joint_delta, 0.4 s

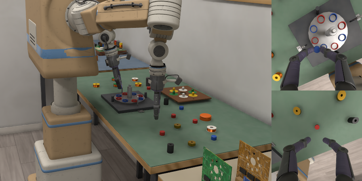R joints 113 63 -128 137 -70 -8 -80, 257 -360 85, 3 0 -100, -50 -87 -1, 34, tips 0 -25 146, 0 25 147. L joints 101 -3 -115 127 -66 -21 -79, 275 65 72, 24 -11 -97, -43 -90 0, 14, tips 0 16 145, 0 -15 146. Torso joints 557. Base. Camera -310 -1436 543, 39 87 -30, 92 -40 3

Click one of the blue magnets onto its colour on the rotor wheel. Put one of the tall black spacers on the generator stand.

R535747492432433445213499t500500500i500499500 L500502499500501500498486t500488495i500518492 B500500500
